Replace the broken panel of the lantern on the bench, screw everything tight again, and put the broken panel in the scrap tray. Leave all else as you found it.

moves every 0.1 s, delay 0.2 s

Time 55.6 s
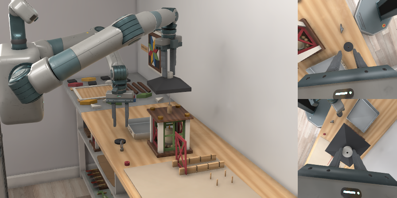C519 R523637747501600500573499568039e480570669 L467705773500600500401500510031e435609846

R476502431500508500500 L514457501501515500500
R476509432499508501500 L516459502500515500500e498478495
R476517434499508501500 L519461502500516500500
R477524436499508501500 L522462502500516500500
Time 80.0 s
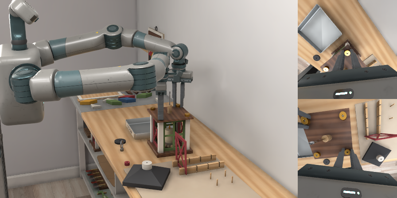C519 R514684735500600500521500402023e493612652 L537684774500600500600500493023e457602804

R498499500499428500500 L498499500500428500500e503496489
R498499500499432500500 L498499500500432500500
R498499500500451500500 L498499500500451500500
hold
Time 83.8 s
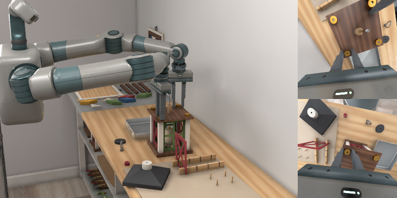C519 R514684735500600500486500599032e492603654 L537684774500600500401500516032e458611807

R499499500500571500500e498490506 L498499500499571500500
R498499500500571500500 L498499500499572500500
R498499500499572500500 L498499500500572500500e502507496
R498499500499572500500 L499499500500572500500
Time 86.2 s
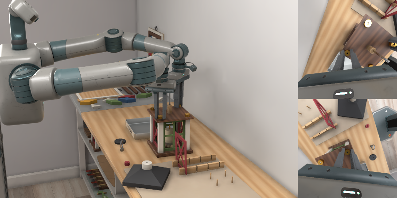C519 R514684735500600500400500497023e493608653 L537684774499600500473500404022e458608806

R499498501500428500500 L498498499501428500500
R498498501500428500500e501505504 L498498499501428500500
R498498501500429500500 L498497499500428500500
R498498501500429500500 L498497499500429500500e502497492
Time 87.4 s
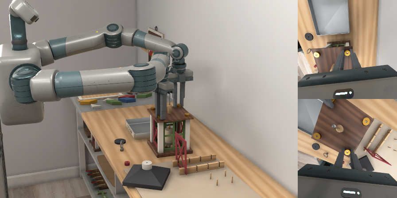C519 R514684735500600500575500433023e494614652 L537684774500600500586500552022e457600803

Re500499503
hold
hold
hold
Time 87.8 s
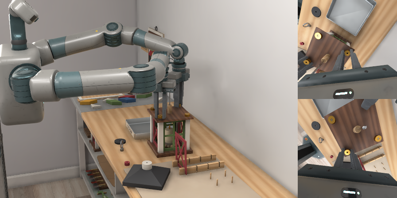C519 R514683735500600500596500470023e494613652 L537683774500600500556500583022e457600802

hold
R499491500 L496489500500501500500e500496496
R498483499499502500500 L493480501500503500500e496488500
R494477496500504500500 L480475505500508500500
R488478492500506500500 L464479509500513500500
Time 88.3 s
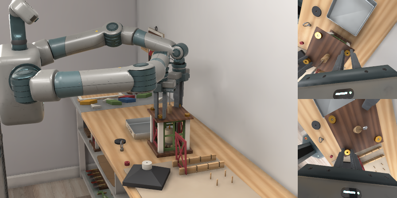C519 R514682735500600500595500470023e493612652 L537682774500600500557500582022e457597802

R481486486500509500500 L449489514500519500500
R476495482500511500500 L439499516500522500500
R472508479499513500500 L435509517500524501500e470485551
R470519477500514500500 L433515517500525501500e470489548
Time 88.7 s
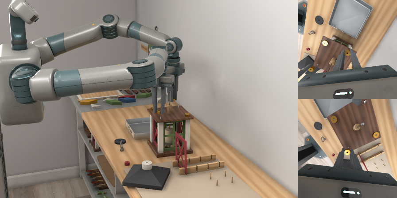C519 R510676731500600500592500461023e493609648 L523677778501600501571499570022e449588816

R471530477500515501500 L434520517500525501500e471494544
R473538478500516501500 L435524516499525501500e472501543
R477544481500516501500 L437528516499524501500e475507539
R481548485500516500500 L439532516500524501500
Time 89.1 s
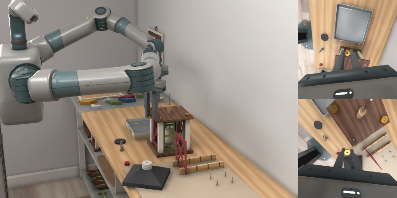C519 R501683725501600500586500448023e492613639 L504682783501600501587499550022e438584832

R484550488500516500500 L442536515500525501500
R487551490500516500500 L444540514500525501500
R490551492500516500500 L448545513500525501500e485535532
R492551494500516500500 L453549511500524501500e486549534
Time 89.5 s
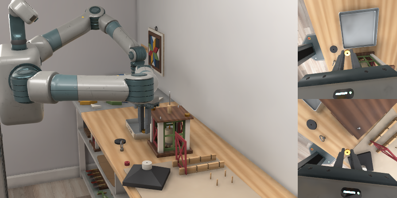C519 R495699720500600500574500433023e492622635 L484693788501600500597499523022e430587844

R494548496500515500500 L460555510500524501500e491557528
R496544497500513500500 L469558508500524500500e493560523
R497537498500510500500 L479555505500521500500e496556516
R498530498500507499500 L487548502500517500500
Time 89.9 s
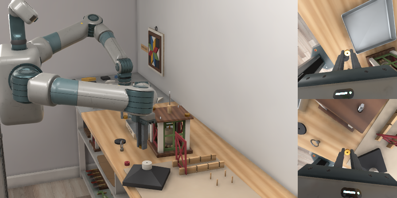C519 R493716718500600500561500421023e491633635 L469710792500600500600500495022e426604854

R499522499 L494537501500511500500
R499516499 L497527500
R499511499 L499517499
R499507499 L499510499
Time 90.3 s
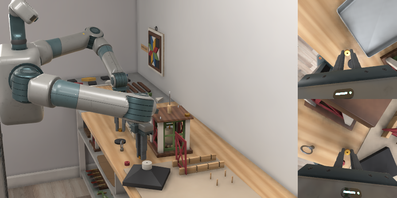C519 R493727718500600500555500416023e490638635 L465726793500600500597500476022e426617856

R499504500 L499505499
hold
L499500500
hold
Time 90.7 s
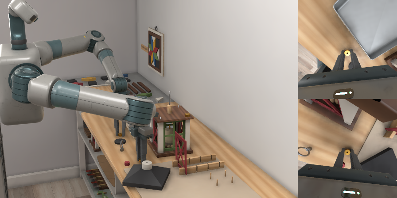C519 R493730717500600500555500416023e490639636 L465730793500600500597500475022e427619855

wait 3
L500498499
hold
hold
R499499499500500500510 L499499499500500499510
R499499499500500500509 L499499500500500499509
hold
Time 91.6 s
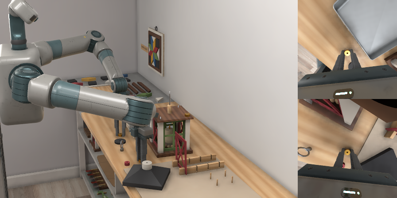C519 R493730718500600500555500416024e490639636 L465730793500600500597500475022e427619855

hold
R500493500500501500500 L499494499500501500500
R500482500 L499485499500502500500
R500465500500503500500 L500471498500506500500
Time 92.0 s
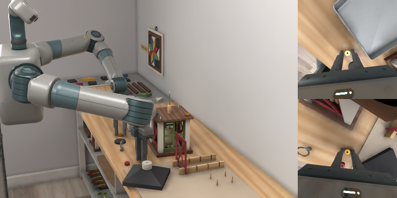C519 R493730717500600500555500416032e490639636 L465730793501600500597500475031e426619856

R500449500500506500500 L501459497500511500500e496472501
R502437501500509500500 L504449496500517500500e497467498
R504431502500510500500 L507445494501520500500e499464495
R508429504500511500500 L511444491501521501500e501467493
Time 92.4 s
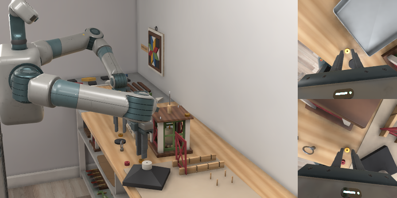C519 R493715718500600500549500413032e491631634 L466718792501600500594499465031e425611856

R513429506500511500500 L516445488500522501500e504469489
R520432510500511501500 L521447485500522500500e507472486
R528436514500511501500 L525450482500522500500e511474482
R537443518500511500500 L529454480500522500500
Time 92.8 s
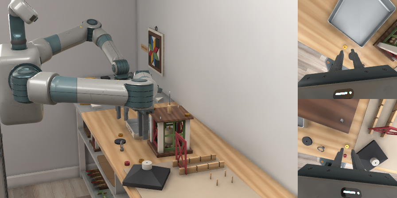C519 R496695719501600500539500408032e491618635 L469702790500600500584500445031e425600853

R546453522500511500500 L532458477500522500500
R553465526500511500500 L536463475500522500500
R559477529500511500500e504489546 L539467473500522500500
R561488531500511499500 L542473471500522500500
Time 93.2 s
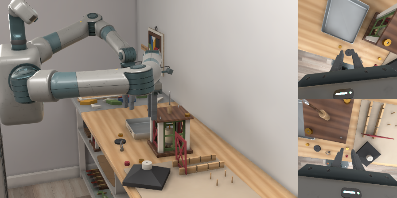C519 R509676725500600500527500404032e492610644 L480687783500600500567500426031e430593846

R564497531500511499500 L543479470500522500500
R561506530500510498500 L542486470500521499500
R556513527500510498500 L541492471500520499500
R544517521500508498500 L533499476500516499500e524508467
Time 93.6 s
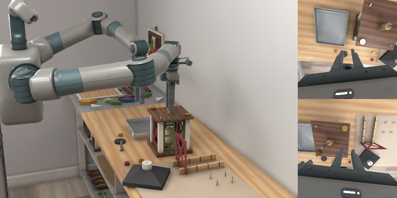C519 R530672736498600500515500401032e493609662 L494678774500600500546500411031e440592834

R529518513500506498500 L523504483500512499500
R515515506 L513506490500507499500
R506510502 L506505495
L501503498
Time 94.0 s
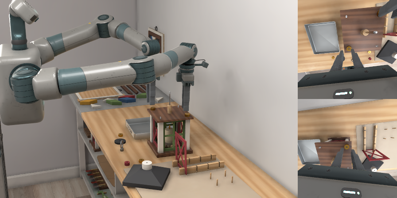C519 R544677743498600500506500400032e492613675 L505678766500600500529500404031e446594826

R500503500
hold
L499500500
hold
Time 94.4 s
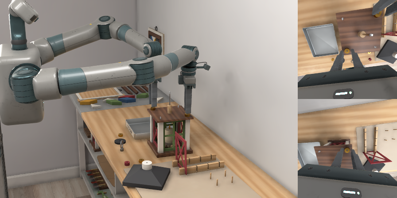C519 R545680743500600500505500400032e492613676 L506679765500600500528500404031e447595825

R498499499
hold
L499500499
R498503499 L499504500
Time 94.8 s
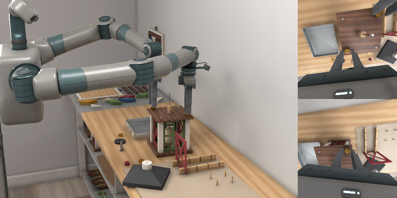C519 R545680743500600500505500400032e492614676 L506679766500600500528500404031e447595825

R498508499 L499509500
R498512499 L499513500
R498512500500502500500 L500513500500502500500
R498508500500508500500 L500509500501508500500
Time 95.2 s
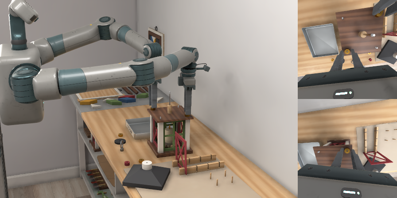C519 R545682743500600500505500400032e493615675 L506682766500600500528500404031e447597825

R498504500500519500500 L499504500501518500500
R498501499500537500500 L498500499500536500500e503509499
R498499499500554500500 L498499499500552500500
R498499499500566500500 L499499500500563500500e502511501
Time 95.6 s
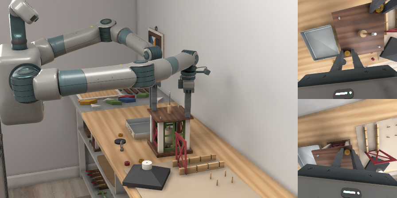C519 R545685743500600500487500401032e493616675 L506684766500600500510500400031e448599825

R499498500500570500500 L499499500500568500500
R499499500500572500500 L499499500500569500500e502511501
R499498500500572499500 L499499500500570500500
R498499499499572499500 L499499500501570500500e502510500
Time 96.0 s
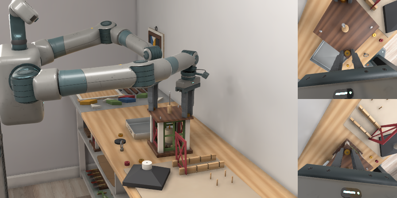C519 R545685743499600500415499447032e493616676 L506684766500600500432500427031e448603826

R498499499499572500500 L499499500501570500500
R498499499500572500500 L499499499501569500500e502508499
R499499499500572500500 L499500499500569500500
R499499499500572499500 L499499500500569500500
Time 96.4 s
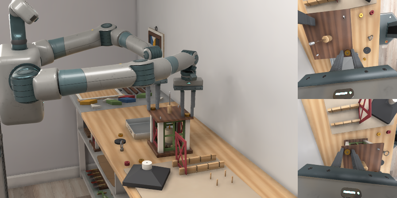C519 R545685743499600500402499517032e493615676 L506684766500600500401500489031e448605827

R499499500500572499500 L499499500500570500500e501510501
R498498500500572499500e500496507 L499499500500570500500
R498498499500573500500 L499499500500570500500
R498499499500573500500 L499499499500569500500e501508500
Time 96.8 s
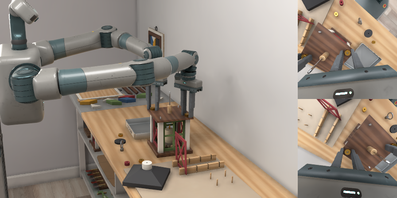C519 R545685743500600500446500584032e492614676 L506685766500600500423500564031e448608828

R499499499500572500500 L499499500500569500500
R499499499499572500500 L499499499500569500500e501505499
R499499500499572500500 L499499499500570500500
R498499500500572500500 L498499500500570500500
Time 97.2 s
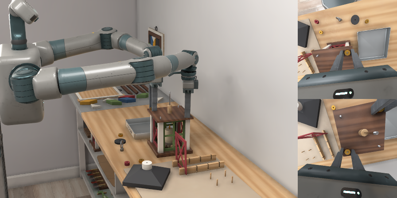C519 R545685743500600500527500596032e492612676 L506684766500600500492500600031e448610828

R499499499500572499500 L498499500500566500500e501507500
R498499499500572499500 L498499500500547500500
R498499499499572500500 L499499499
R498499499500572500500 L499499499500509499500
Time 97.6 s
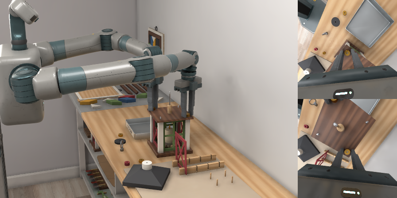C519 R545684743500600500589500545032e492611676 L506684766500600500562500579031e448611828

R499499499500567500500 L499499499500501499469
R499499499500541500500 L499499500500492500500
R498498499500509500468 L499499500500481500500
R498498500500473500500 L499499500500463500500e502497496
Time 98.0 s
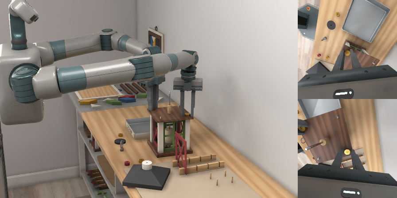C519 R545685743500600500596500472032e492610676 L506685766501600500566500575023e448612829

R498499500500449500500 L499499499500446500500
R499499499500434500500 L499499500500434500500
R499499499500429500500 L499499500500430500500e501496497
R499499499500428500500 L499499499500429500500
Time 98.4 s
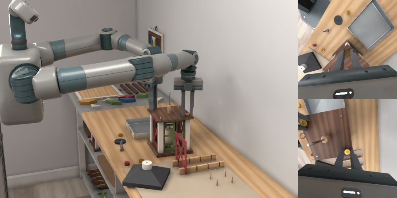C519 R545684743500600500599500515023e492611676 L506685766500600500520500598023e448610828

R498499499500428500500 L499499499500428500500
R498499499500429500500 L499499499500428500500e501496497
R498499499500429501500 L499499499500428499500
R498499499500428501500 L499499499500428499500e501492496
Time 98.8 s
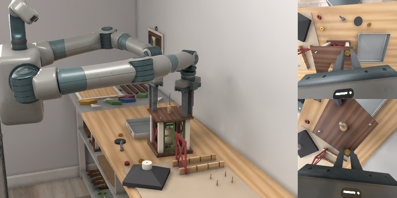C519 R545684743500600500555500583023e492612676 L506685766500600500441500581023e448609828

R498499499500428501500 L499499499500428499500
R498499499500428501500 L499499499500428499500
R498499499500428501500 L499499499500429499500e500495498
R498499499500428501500 L499499499500429499500
